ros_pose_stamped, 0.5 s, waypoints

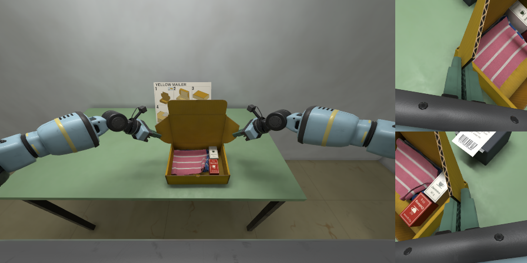R 587 -190 993, 42 53 -74, 79 -61 1, 2. L 583 196 989, 41 -53 -74, -80 -60 -1, 3. Base. Head 0 42. Camera 110 0 1439, 74 0 -67, 0 -100 0
right_pose: {position: {x: 0.5865, y: -0.1898, z: 0.9934}, orientation: {x: -0.836, y: -0.413, z: -0.328, w: 0.153}}
right_gripper: {position: 0.0024}
left_pose: {position: {x: 0.5835, y: 0.1958, z: 0.9888}, orientation: {x: 0.834, y: -0.419, z: 0.323, w: 0.155}}
left_gripper: {position: 0.0026}
base: {forward: 0.0000, left: 0.0000, turn_left: 0.000}
head: {pan: 0.000, tilt: 0.732}

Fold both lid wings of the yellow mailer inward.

right_pose: {position: {x: 0.5701, y: -0.1732, z: 0.9921}, orientation: {x: -0.887, y: -0.279, z: -0.354, w: 0.100}}
right_gripper: {position: 0.0035}
left_pose: {position: {x: 0.5680, y: 0.1783, z: 0.9876}, orientation: {x: 0.888, y: -0.281, z: 0.347, w: 0.106}}
left_gripper: {position: 0.0046}
base: {forward: 0.0001, left: 0.0001, turn_left: 0.000}
